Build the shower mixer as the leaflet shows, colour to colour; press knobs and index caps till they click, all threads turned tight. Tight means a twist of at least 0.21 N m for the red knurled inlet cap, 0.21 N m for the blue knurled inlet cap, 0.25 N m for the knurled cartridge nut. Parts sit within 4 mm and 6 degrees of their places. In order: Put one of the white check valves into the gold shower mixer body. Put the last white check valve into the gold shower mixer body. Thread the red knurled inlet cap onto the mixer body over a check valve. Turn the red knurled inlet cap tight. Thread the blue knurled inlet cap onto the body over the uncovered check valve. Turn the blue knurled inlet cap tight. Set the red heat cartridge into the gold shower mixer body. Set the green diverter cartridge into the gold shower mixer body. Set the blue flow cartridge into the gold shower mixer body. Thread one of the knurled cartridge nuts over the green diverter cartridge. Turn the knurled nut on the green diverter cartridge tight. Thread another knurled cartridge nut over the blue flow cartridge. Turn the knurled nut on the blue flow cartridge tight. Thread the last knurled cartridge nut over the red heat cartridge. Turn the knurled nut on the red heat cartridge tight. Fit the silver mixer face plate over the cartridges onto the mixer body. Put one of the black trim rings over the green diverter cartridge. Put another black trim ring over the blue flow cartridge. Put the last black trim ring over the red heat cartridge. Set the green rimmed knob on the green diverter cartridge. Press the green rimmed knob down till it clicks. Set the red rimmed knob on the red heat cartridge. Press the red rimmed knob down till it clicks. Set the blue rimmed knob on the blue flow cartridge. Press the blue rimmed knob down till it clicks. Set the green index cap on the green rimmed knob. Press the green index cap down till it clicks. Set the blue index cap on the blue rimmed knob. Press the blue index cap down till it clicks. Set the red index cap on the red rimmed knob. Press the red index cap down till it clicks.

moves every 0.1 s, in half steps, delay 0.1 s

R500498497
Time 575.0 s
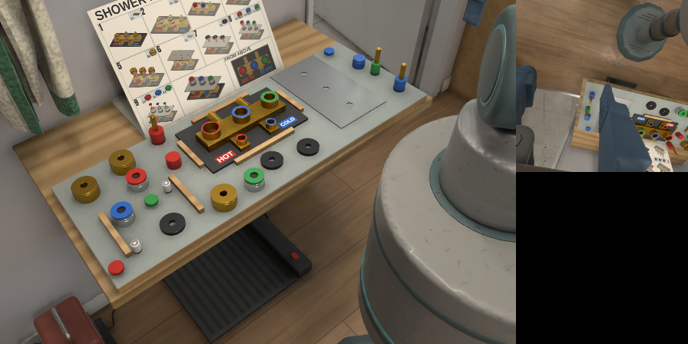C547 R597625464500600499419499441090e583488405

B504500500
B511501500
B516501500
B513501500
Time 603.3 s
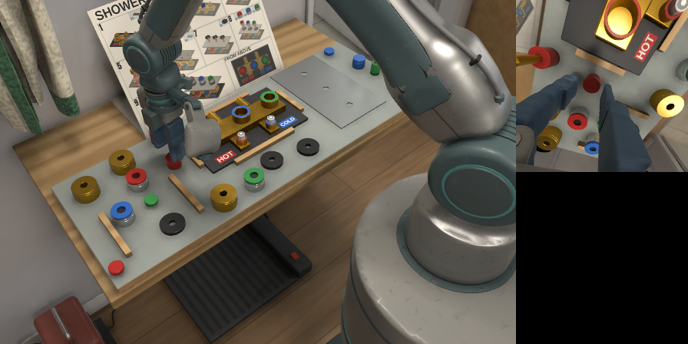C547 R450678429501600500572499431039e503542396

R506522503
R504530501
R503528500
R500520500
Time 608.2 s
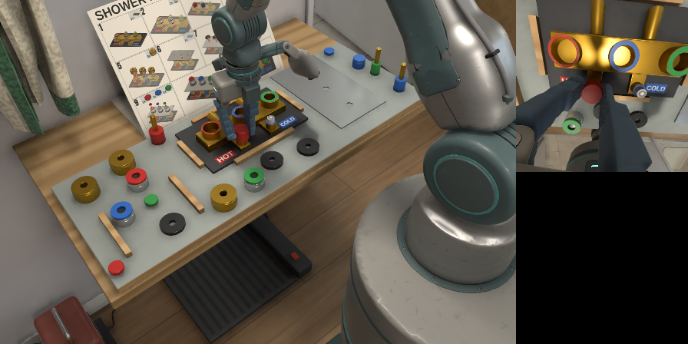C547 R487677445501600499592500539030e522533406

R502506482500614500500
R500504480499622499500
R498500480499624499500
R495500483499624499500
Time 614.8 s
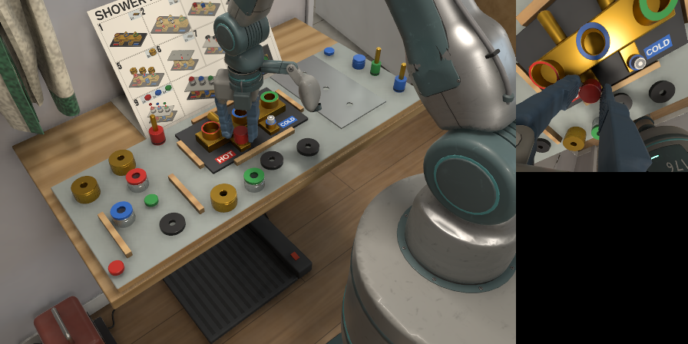C547 R488678443501600499600499494036e522534406

R496498510500416500484
R496498504500450500500
hold
hold
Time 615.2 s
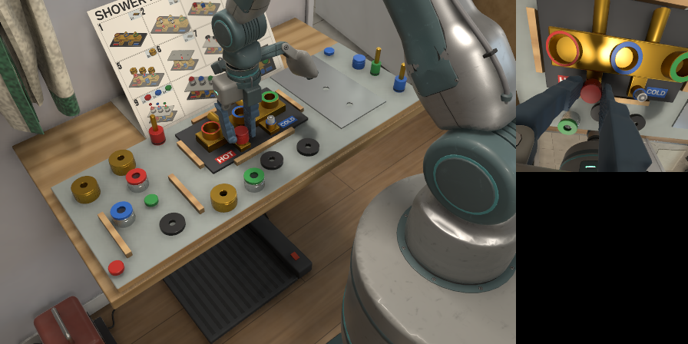C547 R487678446501600499586499552031e522535407

R504498499501506501500
R504498496501532501500
R504498490501566501500
R506498486500598500500
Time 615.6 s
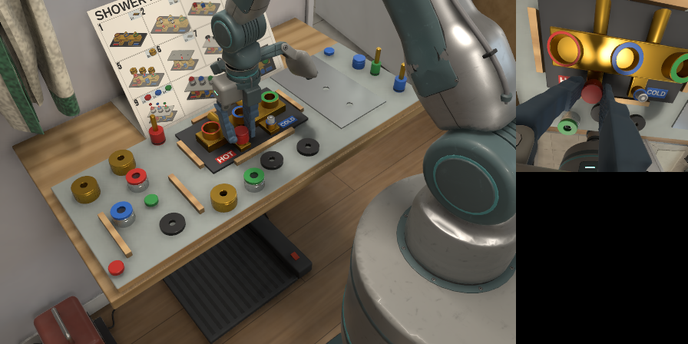C547 R487678445501600499592499540030e522534407

R503498483500616500500
R500498483500624500500
R497498483500624500500
R493498484499624501500
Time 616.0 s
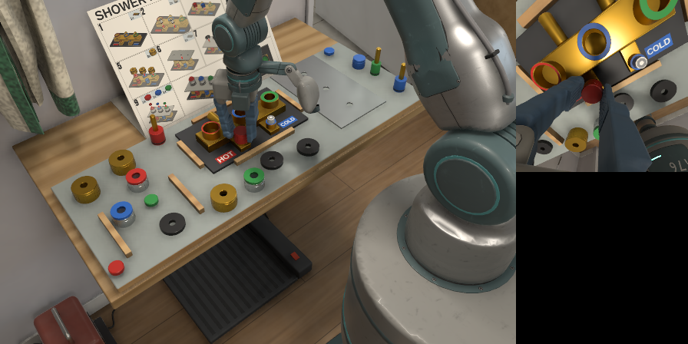C547 R487679443501600500596499471030e521534406

R492498486499626501500
R489498488499626501500
R486498491499626501500
R486498494500626503500
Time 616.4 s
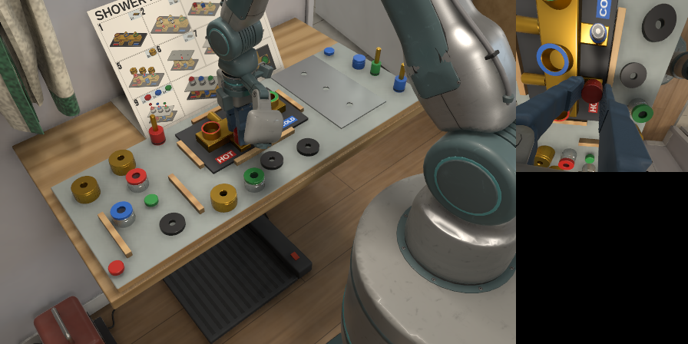C547 R485679440502600500538499408030e520534404

R484498498500626503500
R486498503501626501500
R489498505501626501500
R490498507501626501500
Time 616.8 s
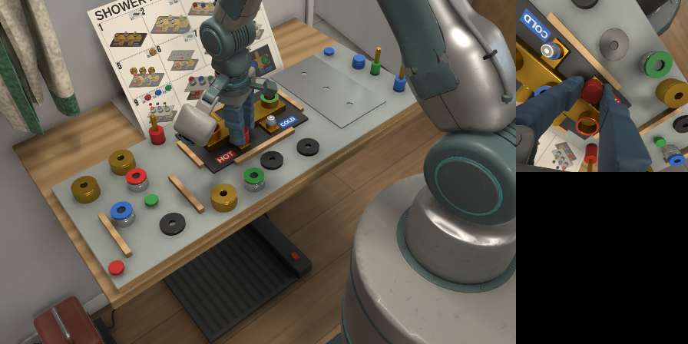C547 R481679440501600499443500418030e518535405

R493498510501626501500
R496498513503626500500
R500498514503626500500
R503498514503626500500
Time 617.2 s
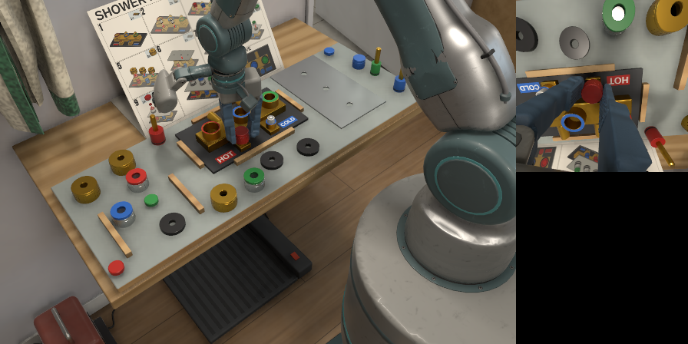C547 R480679443501600498402500481030e518536406

R507498513501626499500
R508498511501626499500
R513498510501628499500
R515498507500628497500
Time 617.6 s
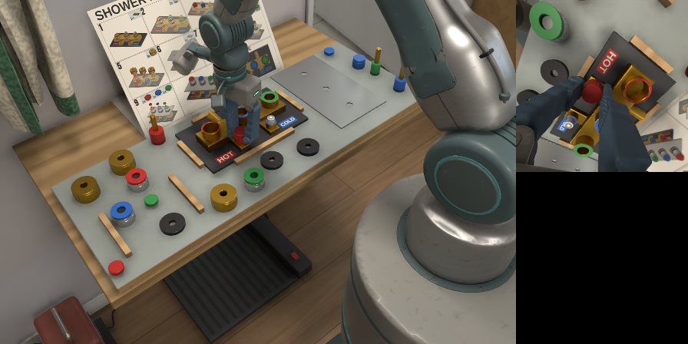C547 R481679446500600499431500573030e519536407

R517498503500626497500
R517498500500626497500
R517498497500622497500
R514498495499608499500
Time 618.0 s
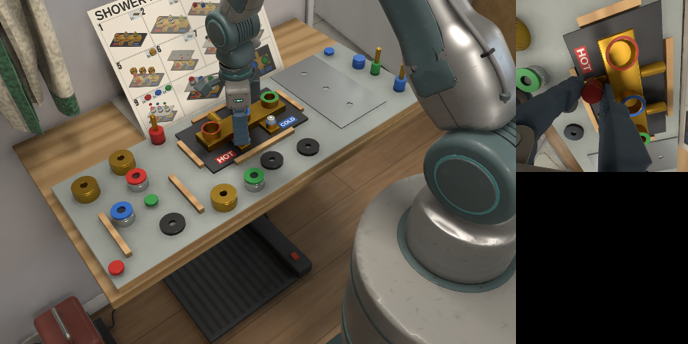C547 R483679447500600500503500600030e520536408

R513498493499588499500
R509498494499552499500
R504498496499520499500
hold
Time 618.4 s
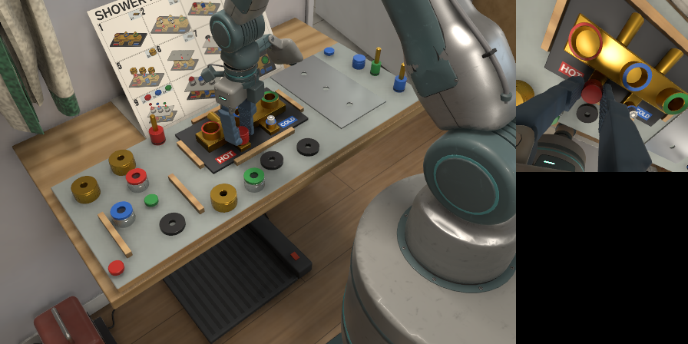C547 R485679447501600500560500580030e521535408

R501498499
R501498499500498500510
R501498501500492500505
R501498504500480500500
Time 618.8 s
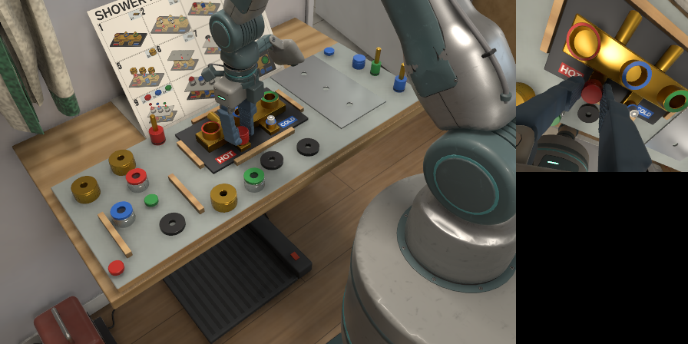C547 R485679447501600500561500579030e521535408

R494498506500442500500
R487496504500404500500
R484496501500382500500
R483498497500378500500
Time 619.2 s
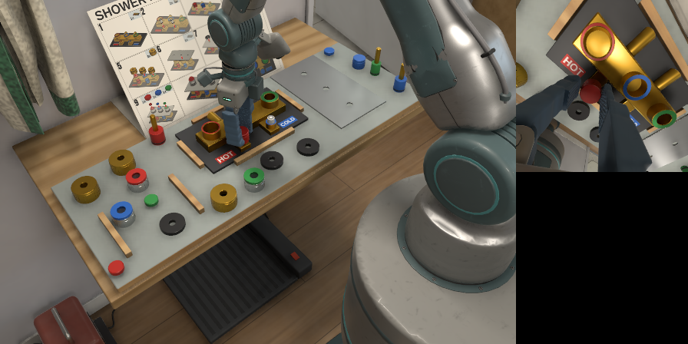C547 R484679448501600500527500596036e520536408

R483498494499378501500
R485498490499380501500
R488498487499380501500
R490498484500380500500
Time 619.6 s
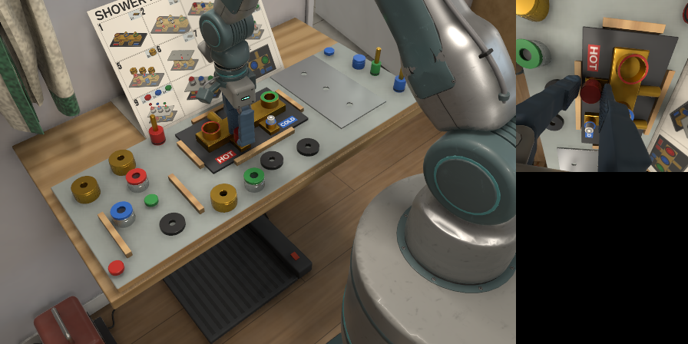C547 R481679447501600499445501584036e519537408

R495498483501378501500
R496496482500378503500
R500496480499380501500
R505498482499380499500
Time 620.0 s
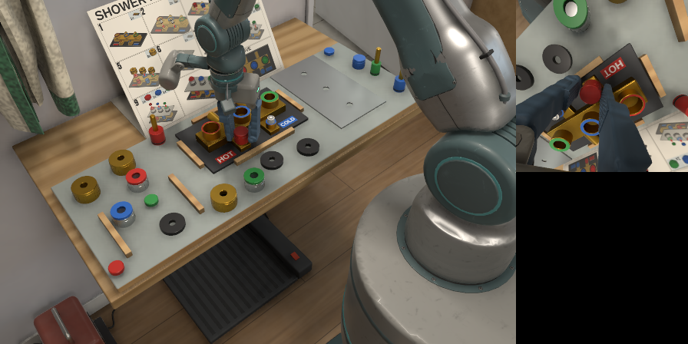C547 R479679443500600500400500502036e518536405

R510498482500380500500
R513498485499378501500
R516496488499378501500
R519498490499380499500
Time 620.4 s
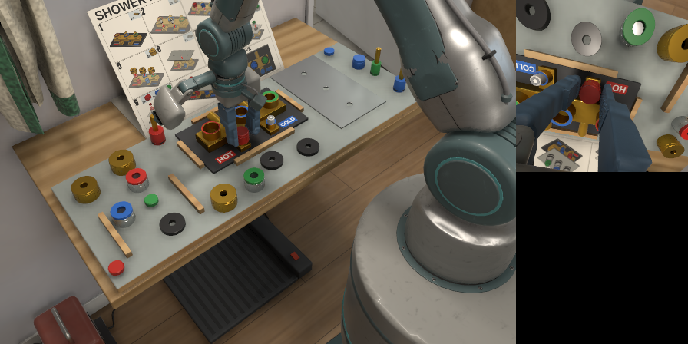C547 R481679440500600500433500426036e519534404

R520498492499380499500
R520498498499378499500
R520498503500378500500
R520498506500380500500
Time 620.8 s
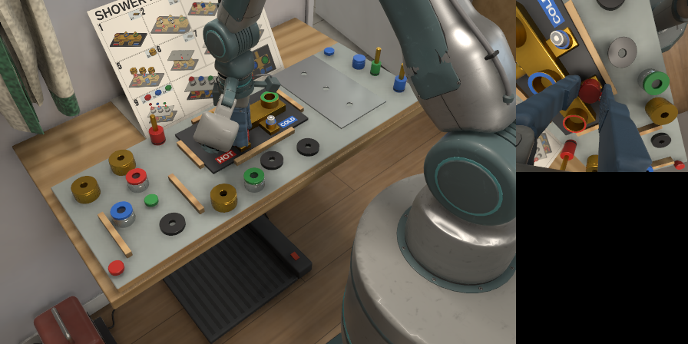C547 R484679439501600499501499400036e520534404

R517498509500380500500
R514496512500378500500
R511498514500378500500
R510498516500380500500
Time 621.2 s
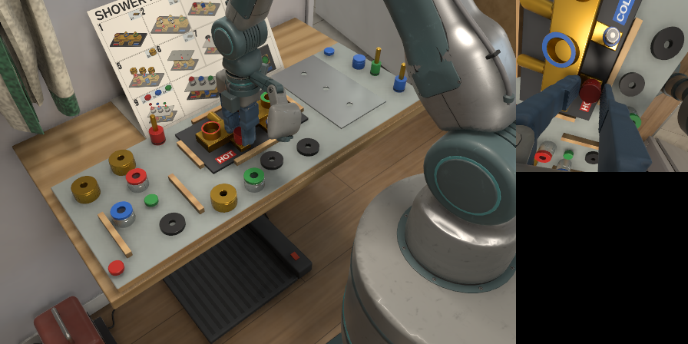C547 R487679441500600499577499436036e521533405

R505498517501380499500
R501496516501382499500
R496498513500394500500
R496498510500416500485
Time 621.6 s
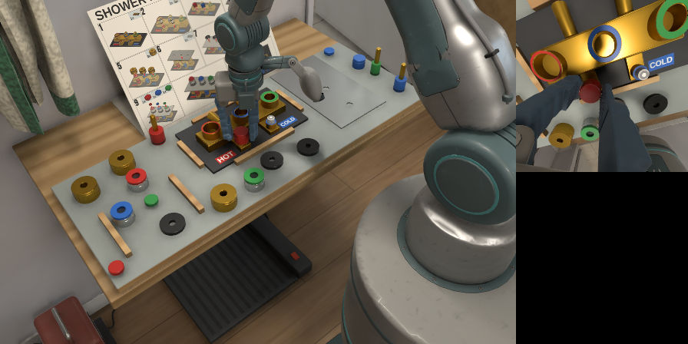C547 R488679444501600499599499515036e522534407

R497498506500452500500
R500498500500482500500
R501498499
R501498499501506501500
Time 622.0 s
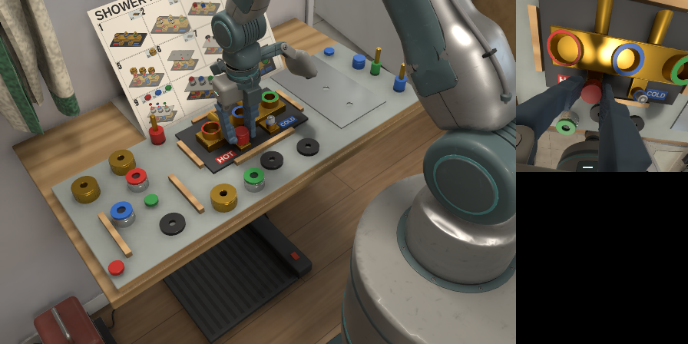C547 R487679446501600499585499552031e521535408

R503498494501532501500
R504498490501564501500
R503498486500596500500
R503498483500616500500
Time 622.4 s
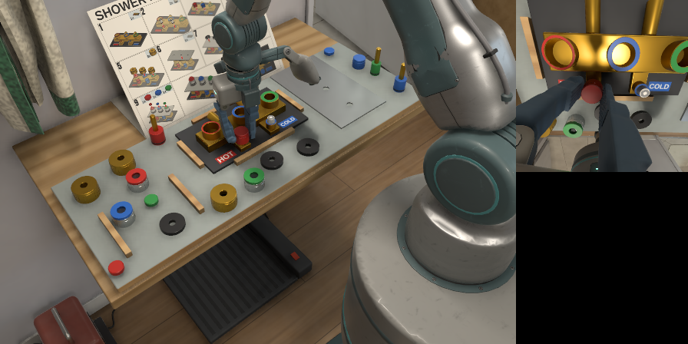C547 R487679445501600500595499533031e522534407

R499498482500624500500
R497498483500624500500
R493498484499626501500
R492498486499626501500
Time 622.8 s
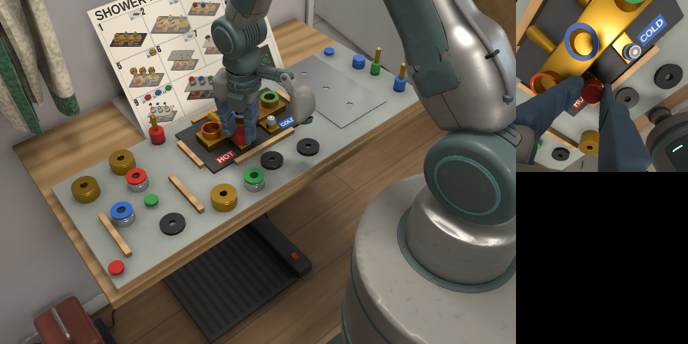C547 R487679442502600500587499451031e521534406

R489498488499626501500
R486498491500626503500
R485498495501626501500
R484498498501626501500
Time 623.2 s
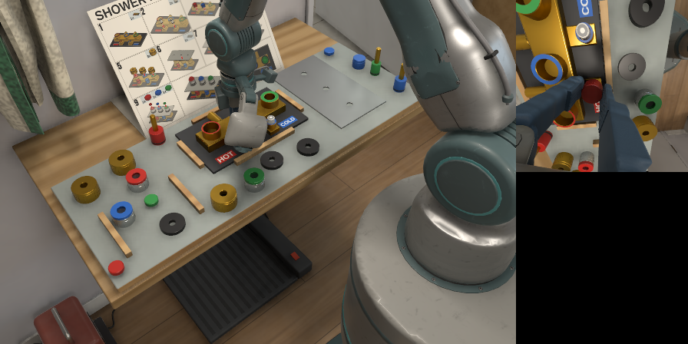C547 R484679440502600499517499401031e520534405

R486498503501626501500
R489498505501626501500
R490498510503626500500
R493498510503626500500
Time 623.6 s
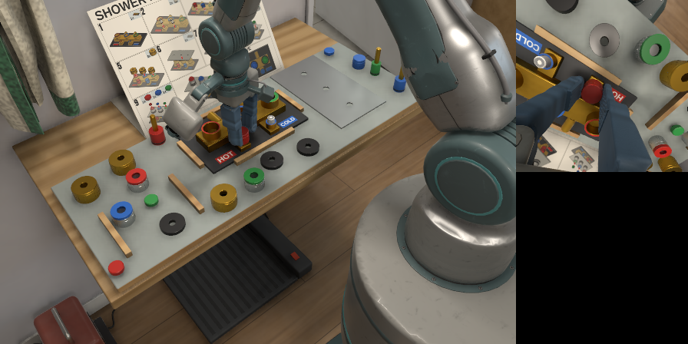C547 R481679441501600498426499433031e518535405

R496498513503626500500
R498498513503626500500
R503498514501626499500
R507498513501626499500
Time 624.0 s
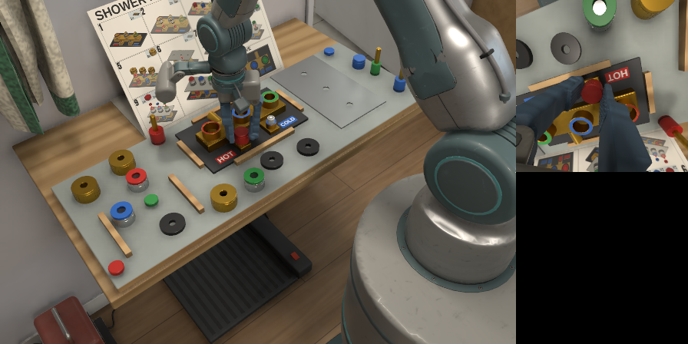C547 R479679444500600499401500515031e518536407

R510498510501626499500
R513498510500626497500
R515498507500626497500
R517498503500626497500
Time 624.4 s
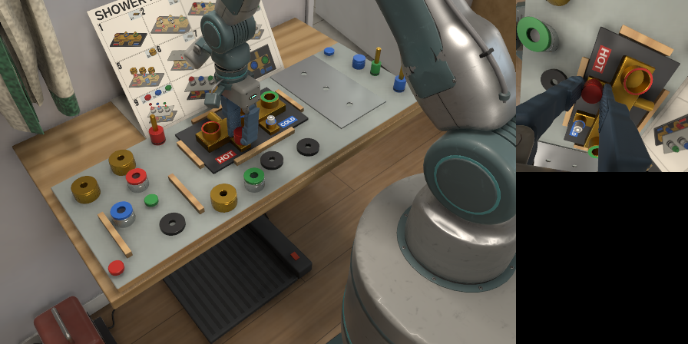C547 R481679446499600499440500580031e519536408

R517498500500626497500
R517498497500624497500
R514498495499608499500
R513498493499586499500
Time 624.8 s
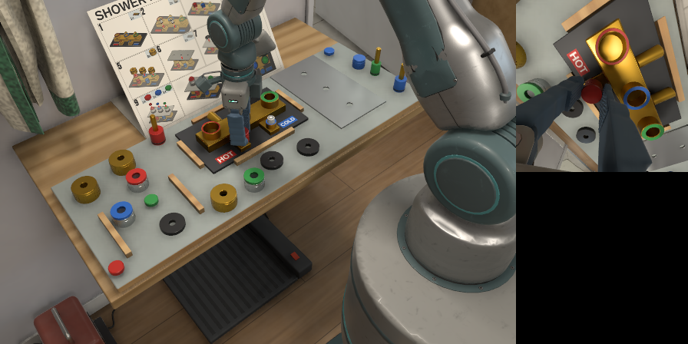C547 R484679447500600500524500597031e520536408

R507498496499552499500
R504498496
hold
hold
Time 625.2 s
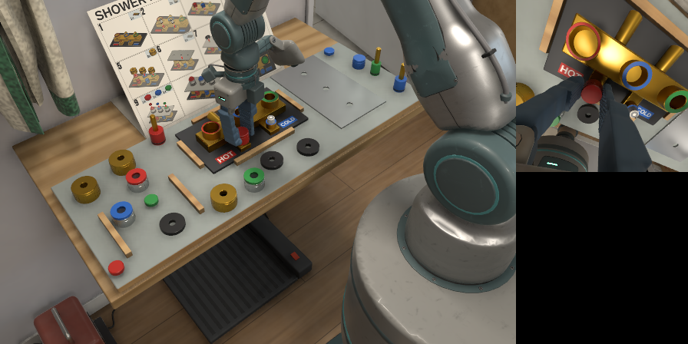C547 R486679447501600500561499579031e521535408

R501498501499492499510
R500498503499478499505
R494498506500440500500
R489498505499402501500
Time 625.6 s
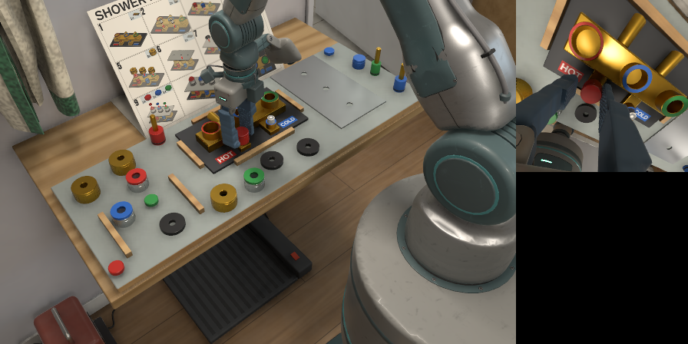C547 R485679447501600500552500585037e521536408

R484496501499380501500
R483496497500376500500
R482498493500374500500
R483498488500374500500
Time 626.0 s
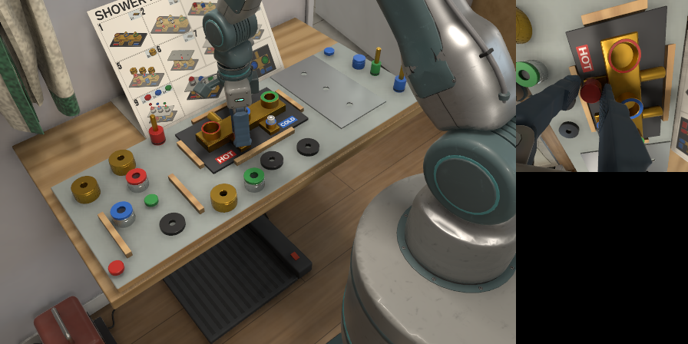C547 R482679447501600500472501596036e519536408

R488498487499376501500
R490496484500376503500
R495498483500376503500
R498498480499376501500
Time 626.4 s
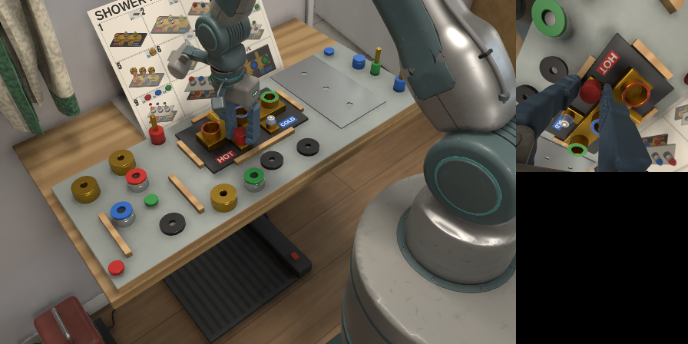C547 R479679444501600500404501529036e518536406

R503498480500376500500
R506498480500376500500
R510496482499376501500
R513496485497376500500
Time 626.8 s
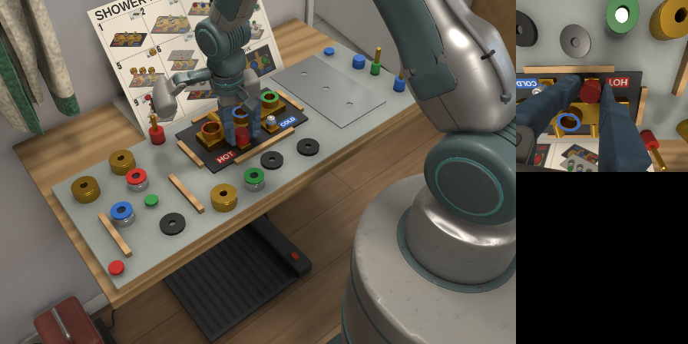C547 R480679441501600500411501454036e518535405

R517496489500376500500
R520498492500376500500
R523498495499376499500
R521498499499376499500
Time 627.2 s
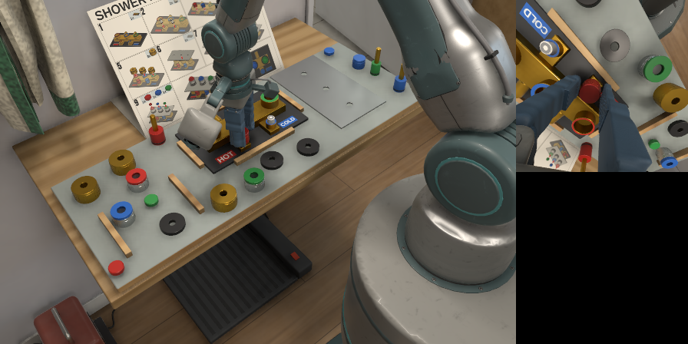C547 R483679439500600500479500402036e519534404

R520498503499374499500
R518498507500374500500
R515498510500376500500
R514498514500376500500
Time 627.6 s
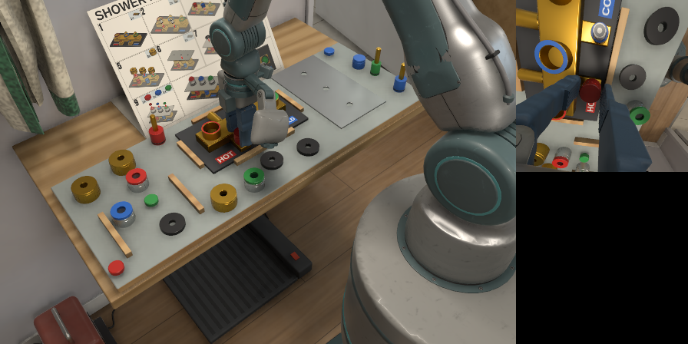C547 R487679440501600499570499429036e521533405

R510498516500376500500
R505498517500378500500
R503498514500392500500
R500498511501414499485
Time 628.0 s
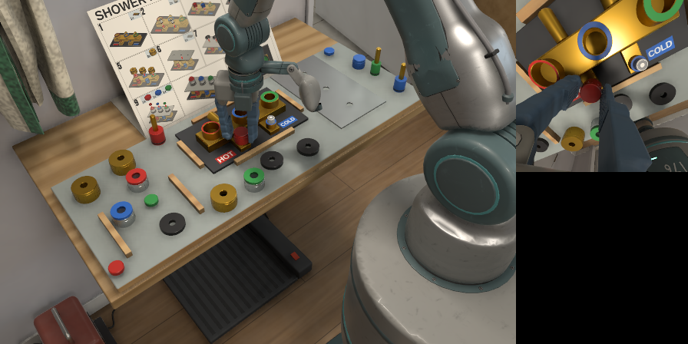C547 R488679444501600499600499505036e522534407

R498498507501450499500
hold
R501498499500498500500
R503498497501506501500
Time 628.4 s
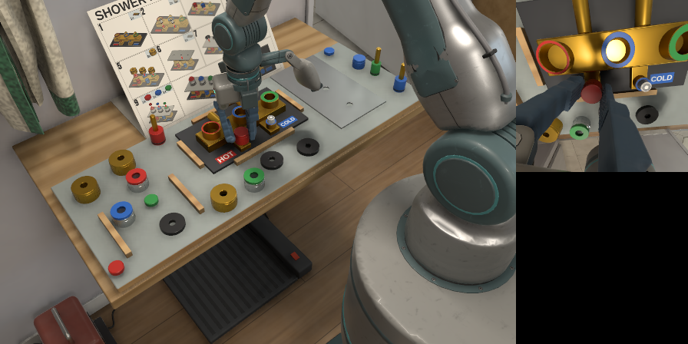C547 R487679445502600499596499527030e521535407

R503498494501530501500
R502498490500558500500
R502498487499586501500
R499498484500604500500
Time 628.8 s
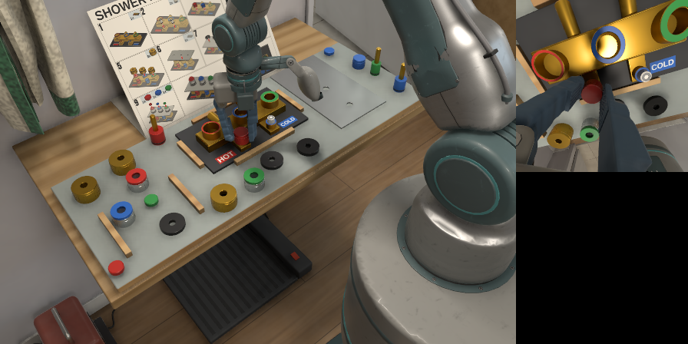C547 R487679444502600499600498500030e521534407

R496498484500612500500
R495498486500614500500
R492498486500614503500
R490498487500614503500
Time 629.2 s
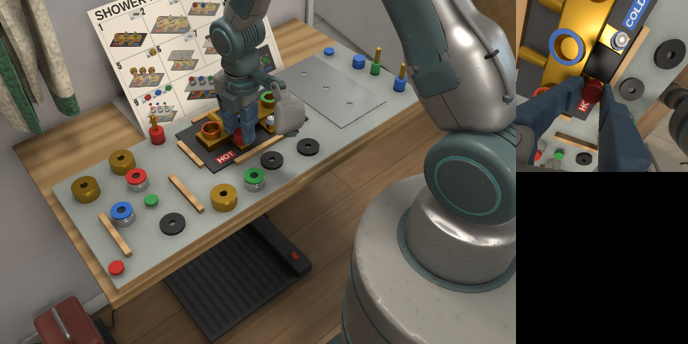C547 R486679441502600499563498422030e520534405

R489498491501614501500
R487498493501614501500
R486498497501614501500
R486498500501614501500
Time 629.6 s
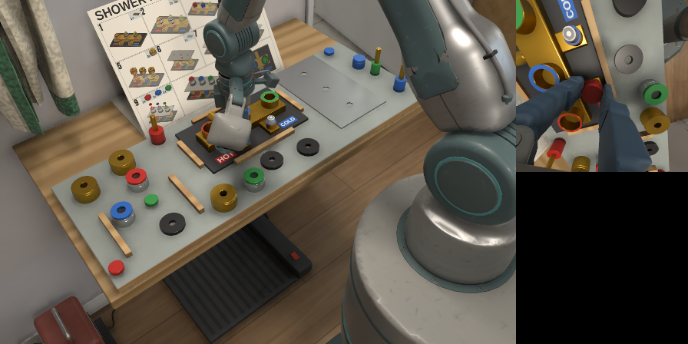C547 R483679440502600499488499401030e519534405

R487496501501616501500
R489496505501618501500
R491496508501620501500
R491496511503618500500
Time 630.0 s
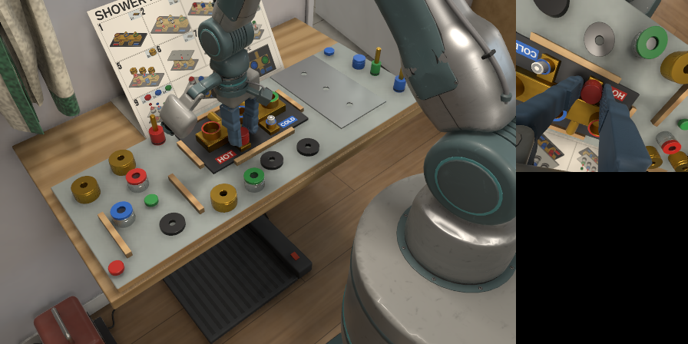C547 R481679441501600499420500440031e518535405

R494496514503616500500
R497496517503618500500
R501496516503620500500
R504496516503616500500
